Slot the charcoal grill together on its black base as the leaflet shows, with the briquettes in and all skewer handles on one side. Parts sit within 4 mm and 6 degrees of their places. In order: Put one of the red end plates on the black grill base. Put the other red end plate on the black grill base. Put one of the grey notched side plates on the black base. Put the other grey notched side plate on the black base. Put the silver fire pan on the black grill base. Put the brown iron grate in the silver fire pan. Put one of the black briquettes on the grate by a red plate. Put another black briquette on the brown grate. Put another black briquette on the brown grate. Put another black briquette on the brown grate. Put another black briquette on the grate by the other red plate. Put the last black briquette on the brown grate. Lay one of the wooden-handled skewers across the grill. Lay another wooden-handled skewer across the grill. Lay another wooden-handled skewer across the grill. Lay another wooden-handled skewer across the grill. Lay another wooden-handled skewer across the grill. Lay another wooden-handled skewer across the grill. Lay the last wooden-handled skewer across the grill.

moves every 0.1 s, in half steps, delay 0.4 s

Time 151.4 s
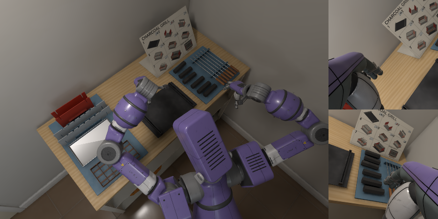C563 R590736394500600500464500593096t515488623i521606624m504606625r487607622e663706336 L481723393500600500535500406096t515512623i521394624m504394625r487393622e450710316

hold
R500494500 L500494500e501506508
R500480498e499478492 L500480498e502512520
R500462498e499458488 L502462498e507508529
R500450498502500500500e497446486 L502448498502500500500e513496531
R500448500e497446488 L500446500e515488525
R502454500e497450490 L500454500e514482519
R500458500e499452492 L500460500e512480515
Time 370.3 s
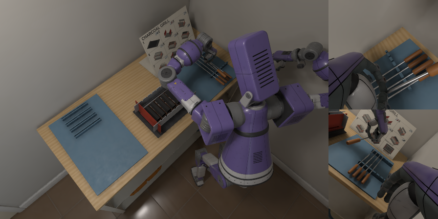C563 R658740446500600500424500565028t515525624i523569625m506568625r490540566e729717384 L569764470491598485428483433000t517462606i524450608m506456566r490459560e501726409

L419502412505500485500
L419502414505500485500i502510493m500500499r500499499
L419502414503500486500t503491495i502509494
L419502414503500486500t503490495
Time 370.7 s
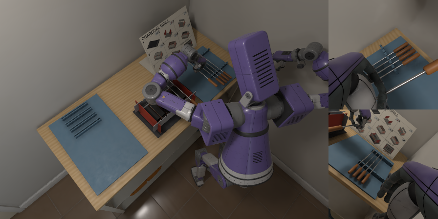C563 R658740446500600500424500565028t515525624i523569625m506568625r490540566e729717384 L553764452500599489427493432000t517462606i519449608m506455565r490458557e485729384

L421502413505500487500t503489494i502510493
L421504415505500487500
L428508421505500487500t503488493i503511492
L444514439503500490500e521476424
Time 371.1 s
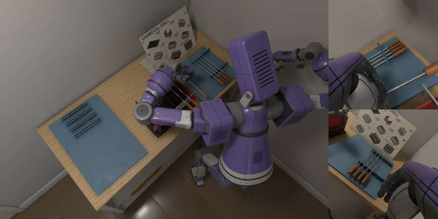C563 R658740446500600500424500565028t515525624i523569625m506568625r490540566e729717384 L536764434511599493427503432000t517462606i519449608m506455564r490457556e479725354

L462518460501500494500e516488454
L480512482
hold
hold
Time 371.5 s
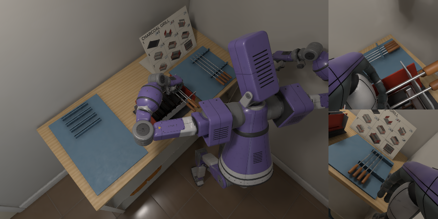C563 R658740446500600500424500565028t515525624i523569625m506568625r490540566e729717384 L521765418520598497428512432000t517462606i519449608m506455564r490457556e483717331

hold
L500512500502500502500
L500524500504498504500
L500528498504498504500
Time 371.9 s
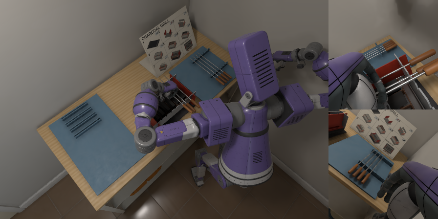C563 R658740446500600500424500565028t515525624i523569625m506568625r490540566e729717384 L517767414521598497428514432000t517462606i519449608m506455564r490457556e484716329

L500526498
L500522500
L500516502
hold
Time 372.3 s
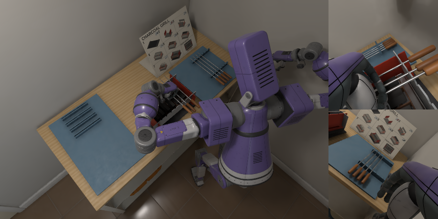C563 R658740446500600500424500565028t515525624i523569625m506568625r490540566e729717384 L517771414520598499428514432000t517462606i519449608m506455564r490457556e484716328

L500502500
hold
hold
Lt501494497i501506497
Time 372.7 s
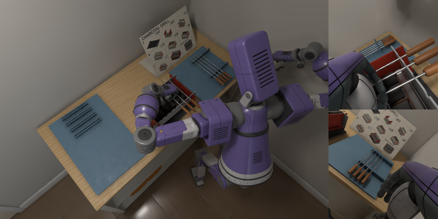C563 R658740446500600500424500565028t515525624i523569625m506568625r490540566e729717384 L517774414520598500428514432000t517462606i519449608m506455564r490457556e484716329

Lt499500500i500501500
L500498500t500501500i500499500
Lt501502500i500498500
L500496500t501502500i500497500
L500494500t500503500i499496500m500500501
L500480500t500508500i499490499m500501505r500502504
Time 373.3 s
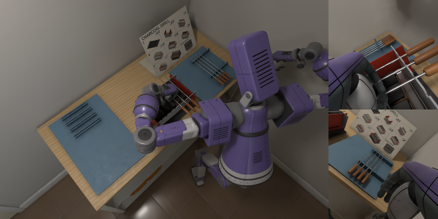C563 R658740446500600500424500565028t515525624i523569625m506568625r490540566e729717384 L517774414520598500428514432000t517463607i519448609m506455564r490457556e484716329

L505464508500500502500t500507501i499491499m500501507r500501505
L527462531499500506500t500503500m500500505r500501505
L554470557495500509500m500500505r500501505
L570484573493500511500m500500504r500501504
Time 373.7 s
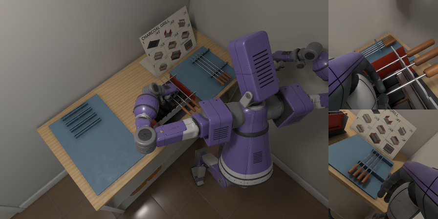C563 R658740446500600500424500565028t515525624i523569625m506568625r490540566e729717384 L517772414520598500428514432002t518467607i518443608m506456565r490457557e484716328

L575496583493500513500r500501503
L577506585493500513500r500501502
L579508585493500513500e502536642
L577510583493500513500e514526635
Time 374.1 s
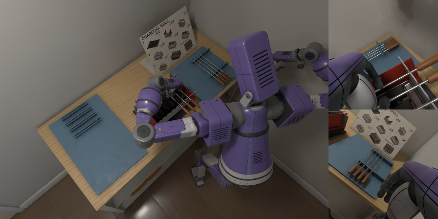C563 R658740446500600500424500565028t515525624i523569625m506568625r490540566e729717384 L526766424514599497427508432008t518470607i518436608m506456572r490459564e480720340

L576510581495500513500
L577512583493500513500
L577510583493500515500
L576510581495500513500
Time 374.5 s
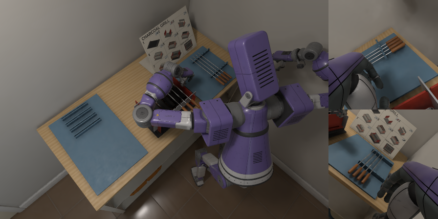C563 R658740446500600500424500565028t515525624i523569625m506568625r490540566e729717384 L542767441504600491427497432008t518470607i518436608m506456574r490460566e481729369

L576512581495500513500
L577512583495500513500e581492606
L575512583495500513500e588484598
L577512583495500513500
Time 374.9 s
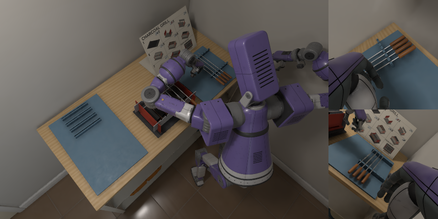C563 R658740446501600500424500565028t515525624i523569625m506568625r490540566e729717384 L558770458495599486428487432008t518470607i518436608m506456574r490460566e491732396

L574516581493500513500
L574524581493500513500
L572534577495500513500
L561552566497500510500
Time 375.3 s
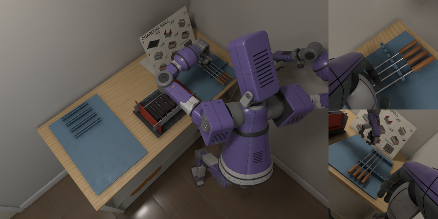C563 R658740446501600500424500565028t515525624i523569625m506568625r490540566e729717384 L574772475486597482429477433008t518470607i518436608m506456574r490460566e510730417

L548566554499500508500
L529568533498500504500
L512552515
L501532506
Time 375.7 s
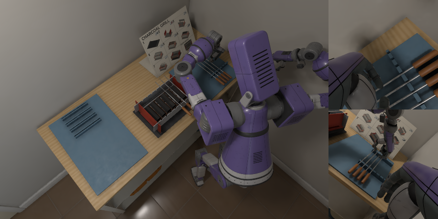C563 R658740446501600500424500565028t515525624i523569625m506568625r490540566e729717384 L588779490477595477432467434008t518470607i518436608m506456574r490460566e535730429

hold
hold
hold
L498516498
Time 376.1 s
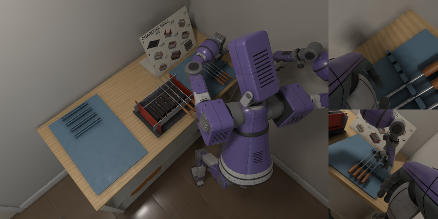C563 R658740446500600500424500565028t515525624i523569625m506568625r490540566e729717384 L592789494475594476433465435008t518470607i518436608m506456574r490460566e545734431

L498530498
L498538498
L500534500
L500522500
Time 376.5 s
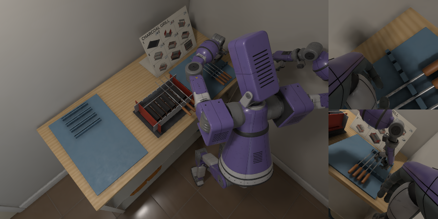C563 R658740446500600500424500565028t515525624i523569625m506568625r490540566e729717384 L592791494475594476433466435008t518470607i518436608m506456574r490460566e544735431

hold
hold
hold
Lt500495500i500505500
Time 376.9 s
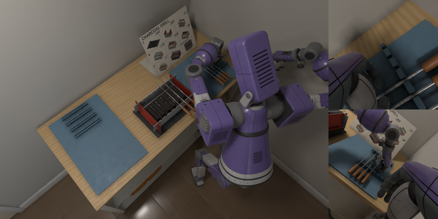C563 R658740446500600500424500565028t515525624i523569625m506568625r490540566e729717384 L592797494475594476433466435008t518470607i518436608m506456574r490460566e545738430

hold
Li501505500
Li501505500
Lt500499500i501505500
Lt500499500i500505500
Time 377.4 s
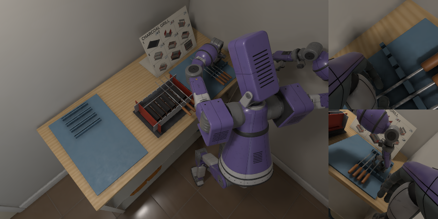C563 R658740446500600500424500565028t515525624i523569625m506568625r490540566e729717384 L592797494475594476433466435003t518466607i518440608m506456574r490460566e545738430

Lt500498500i500505500
Lt500497500
Lt500501499i500501499
Lt500497497i501504497r500500499
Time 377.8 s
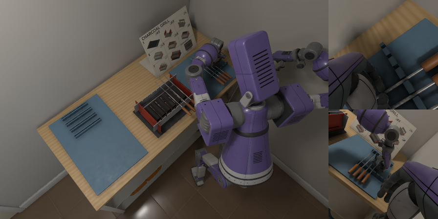C563 R658740446500600500424500565028t515525624i523569625m506568625r490540566e729717384 L592797494475594476433466435000t518464607i519445608m506456574r490460566e545738430

Lt501492495i502508495m500500497r500500497
Lt501489494i502510493
Lm500500497r500500497
Lt501489495i500510494m500500497r500500497
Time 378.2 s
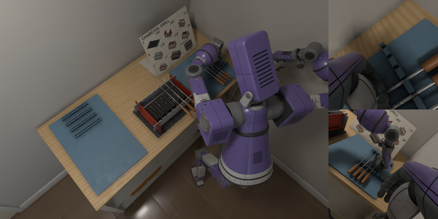C563 R658740446500600500424500565028t515525624i523569625m506568625r490540566e729717384 L592797494475594476433466435000t517464606i519447608m506456574r490460566e545738430

Lm500500497
Lm500500497r500500497
Lm500500497r500499497
hold
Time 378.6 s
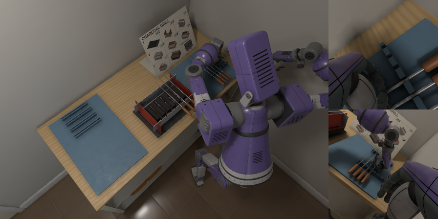C563 R658740446500600500424500565028t515525624i523569625m506568625r490540566e729717384 L592797494475594476433466434000t518462605i520449607m507456570r490460562e545738430

L500498500i501511493m500500497r500499498
L500480500e494482503
L500456500
L496426498t502490494m500499498r500499499
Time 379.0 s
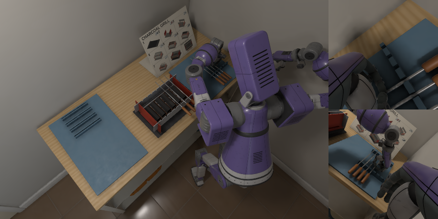C563 R658740446500600500424500565028t515525624i523569625m506568625r490540566e729717384 L592797494475594476433466434000t518462606i520448608m507456566r490459558e545738430

L493404493
L482392482502500498500
L469396467503502494500r500499499
L448416447503500492500e404468469
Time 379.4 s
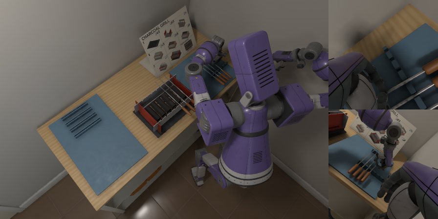C563 R658741446500600500424500565028t515525624i523569625m506568625r490540566e729717384 L592789494475594476433466435000t517462606i520449608m507456564r490459557e543733431

L435438430503500490500e389482455
L423464417505500487500e379500438
L421484415505500487500
L419494412505500485500
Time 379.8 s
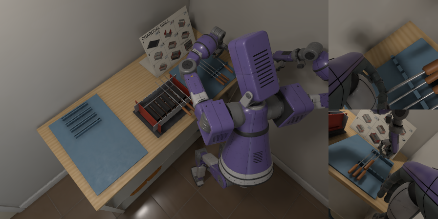C563 R658740446500600500424500565028t515525624i523569625m506568625r490540566e729717384 L586769488478595479431470434000t518462606i520449608m507455563r490457556e530725428

L421502411503500486500
L419502412503500486500
L417502412505500485500
L419502412505500485500e425502375
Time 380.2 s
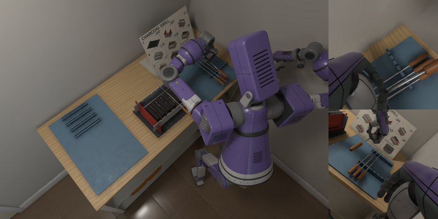C563 R658740446500600500424500565028t515525624i523569625m506568625r490540566e729717384 L570763471487598484429479433000t518462606i520449608m507455563r490457556e506727413

L419502412505500487500
L419500414505500487500
L419500412505500485500
L419502412505500485500
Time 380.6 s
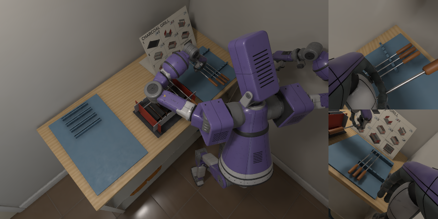C563 R658741446500600500424500565028t515525624i523569625m506568625r490540566e729717384 L553764453497599487427489432000t518462606i520449608m507455563r490457556e488730390

L419502414505500485500
L419502414505500487500
L419500416505500487500
L421504415503500488500
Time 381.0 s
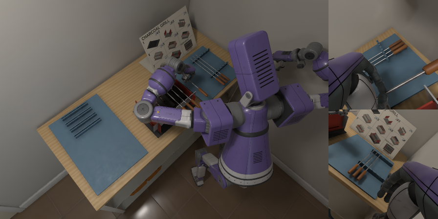C563 R658740446500600500424500565028t515525624i523569625m506568625r490540566e729717384 L537764435507599492427499432000t518462606i520449608m507455563r490457556e479727360

L426508423503500488500e531462406
L439514436503502490500e526480435
L460516458503502494500
L480512478
